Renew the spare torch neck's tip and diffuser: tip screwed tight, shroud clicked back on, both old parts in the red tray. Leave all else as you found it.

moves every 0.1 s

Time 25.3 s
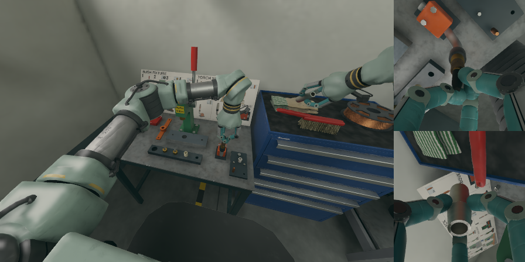C542 R616562370493571570416533457020t500483645i515509645m484510645e633548265 L533599347501600500587500450010t500507644i485493633m490510642e464546332 E514542

Lt500505502i521504514m503486505
Lt500507502i527499514m497489505
Lt500512501i539494512m490485503
Li539494507m491489501
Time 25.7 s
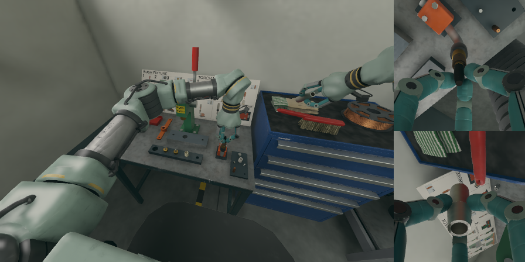C542 R616561370493571570416533457020t500483645i515509645m484510645e634548265 L533599347501600500587500450015t500517646i511489646m485498646e464546333 E514542

Lt500506500i532496503m495489500
Li507499500
Li493502499
Li489503499
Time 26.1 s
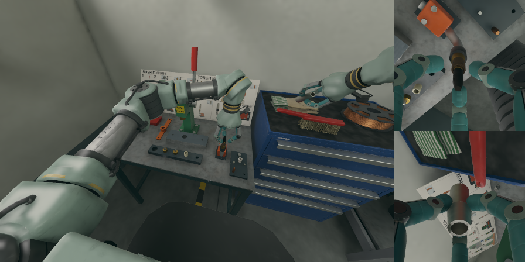C542 R616562370492571570416533457020t500483645i515509645m484510645e633548265 L533599347500600500587500450031t500521646i526487647m482490646e464546332 E514542

Li492502499
Lt500497500m502501500
Lt500496500i495502500m503502500
Lt500496500
